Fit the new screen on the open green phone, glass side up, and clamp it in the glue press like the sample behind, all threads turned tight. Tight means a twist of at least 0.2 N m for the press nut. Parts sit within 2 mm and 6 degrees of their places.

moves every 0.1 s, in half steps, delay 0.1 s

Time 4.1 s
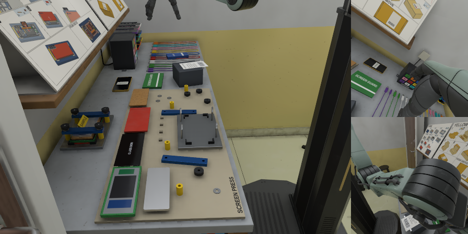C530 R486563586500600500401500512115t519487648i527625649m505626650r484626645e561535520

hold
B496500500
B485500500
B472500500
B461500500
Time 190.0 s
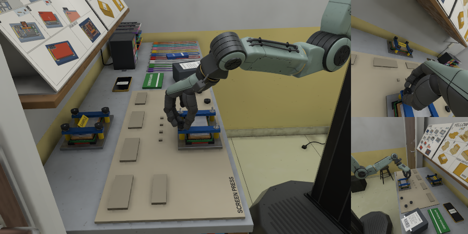C530 R503608422498600501434498575016t519538649i531574649m508572650r486552567e602563438

R498502499501584498500
R498502499501566498500
R498500499501530498500
R499500502
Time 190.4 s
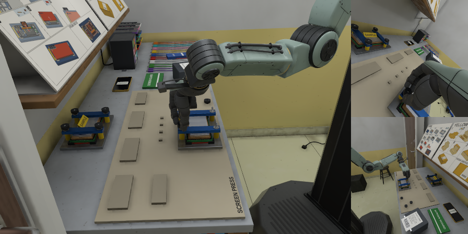C530 R503608421499600502479498598016t519538649i531574649m508572650r486552567e591557431

hold
hold
R482500509501490498500t501508498i499497499m500497499
R467500517501482498500t499500500i500500501m500499500
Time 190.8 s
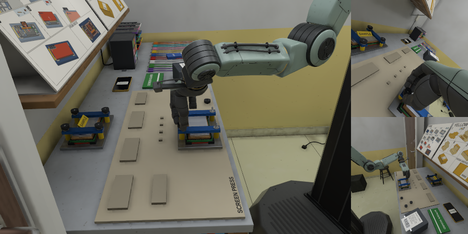C530 R503608422499600502481498598016t519538649i531574649m508572650r486552567e590556431

R465500525499478502500t502501500i500503501m500501500
R473502532499476502500m500502500
R489502534500476500500t500505499i500503500m500503500
R503500530500476500500m500503500
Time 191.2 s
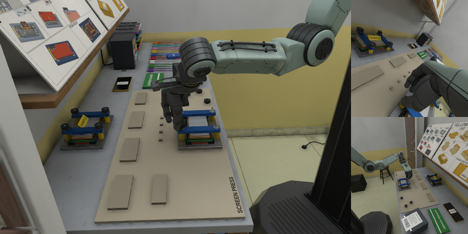C530 R496608426499600502464498593023t522532650i530574649m507573650r486552567e591558435

R514500521500476500500t496499499i501505500m500506500r500500501
R521502513500476500500t494496499i500505500m500506500r500498505
R522502505500474500500t494493499r500499506
R523504494500474500500t494491500i500501500r500499506
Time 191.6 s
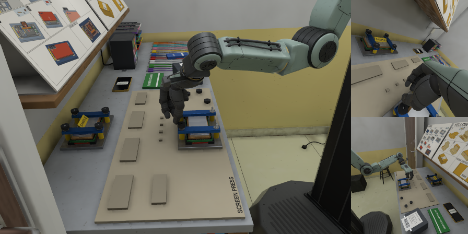C530 R498608431499600501448498586021t521539647i531580649m508579650r486551570e599562439

R522504484501476498500t496489501m501501500r500499506
R517504474500476500500t498488502r500499506
R506504468500476500500t501488503r500498505
R496502467500476500500t503491503
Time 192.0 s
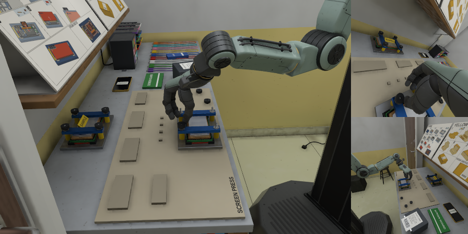C530 R502608428499600502434498575030t514531647i531580649m508580650r486550578e605564441

R486500472498476499500t505496502
R479502481498476499500t504500501
R474500490500476500500t503505500
R473500498500478500500t502506499
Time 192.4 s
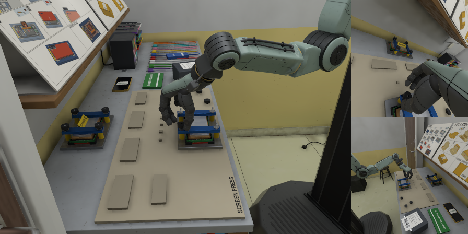C530 R499608422499600501421498561037t519524650i531580649m508580650r486548579e604564441

R475500505499478502500t501509499
R479500514499476502500t500512498
R488500524499476502500t498513498
R498500527500478500500t495512498
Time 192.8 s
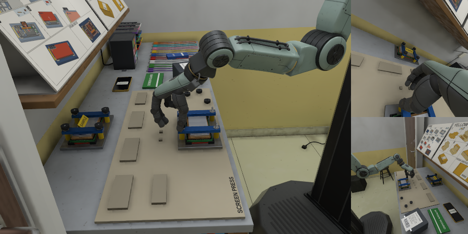C530 R494608422499600501412498548036t525525650i531580649m508580650r486548579e603564442

R511500524500478500500t491507498
R519500519500476500500t490501499
R527504508500476500500t493497500
R526502496500476500500t496494501
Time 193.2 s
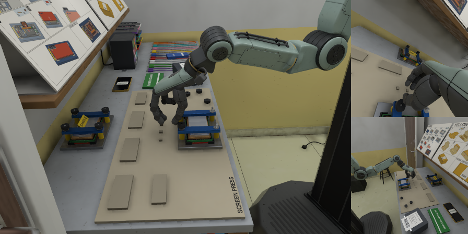C530 R495608427498600501405498532021t519540647i531580649m508580650r486548579e607565446

R524502484500476500500t499492502
R517502478500476500500t501492502
R509502471500478500500t504492502
R502500467498478499500t507494502
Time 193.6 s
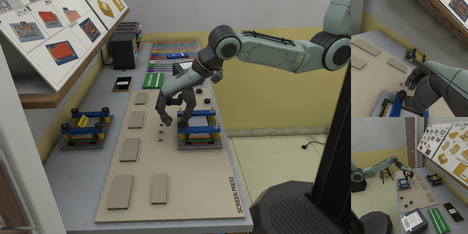C530 R500608424498600501401498512028t512533648i531580649m508580650r486548579e613567448

R491500468498476499500t509498501
R481500473500478500500t509502500
R476500484500478500500t508505499
R473498494497478501500t505508499
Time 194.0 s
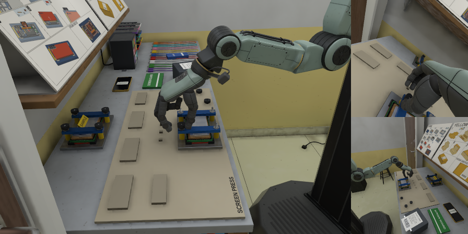C530 R498609418499600501400499494037t520524650i531580649m508580650r486548579e610566447

R474498504497478501500t501510499
R477498512500476500500t497510499
R488500519500476500500t494509499
R497502524500478500500t491504499
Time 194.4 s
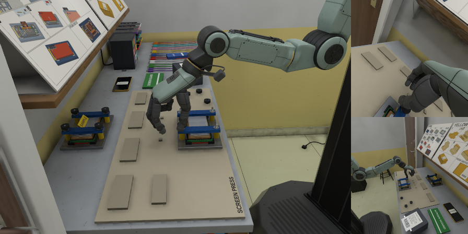C530 R494608418498600500403498476026t529535648i531580649m508580650r486548579e606565448

R507502525500478500500t490499500
R519502521500476500500t491494501
R526504510500476500500t493490502
R529504501500476500500t497487502
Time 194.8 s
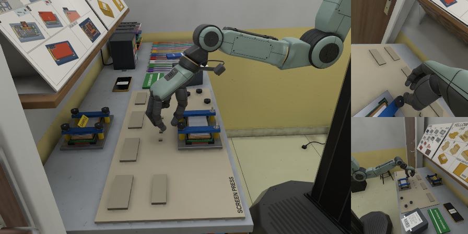C530 R495608423498600499409498460018t517543646i531580649m508580650r486548579e607565450

R530504491501476498500t500487502
R527504481501478498500t504489502
R518502474499478497500t507493502
R510502468499476497500t508498501
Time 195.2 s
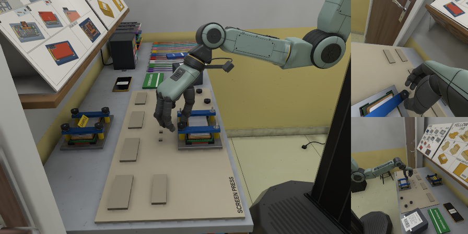C530 R501609420498600499417498444034t513527649i531580649m508580650r486548579e608566451

R497500470500478500500t507502500
R487500475500478500500t505506500
R482500484500476500500t503508499
R475498492498476499500t500511499
